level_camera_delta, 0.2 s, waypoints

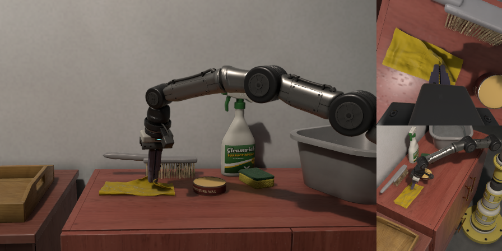R -93 355 1121, -10 96 25, 95 2 31, 2. Camera 1213, 0 18 98, 100 -1 0

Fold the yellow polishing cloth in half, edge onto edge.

R500499500500500500499
